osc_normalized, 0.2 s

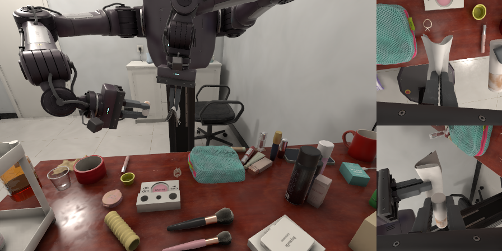R 431 -138 217, -44 83 -33, 0 -37 -93, 20. L 394 -47 213, 0 -13 -99, -17 -98 13, 3. Base. Camera 960 -53 428, -89 8 -45, 9 100 -1

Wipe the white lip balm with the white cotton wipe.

[-0.001, 0.292, 0.070, 0.189, -0.001, -0.003, 1.00, -0.061, 0.140, 0.256, -0.062, 0.015, 0.088, 0.90, 0.000, 0.000, 0.000]
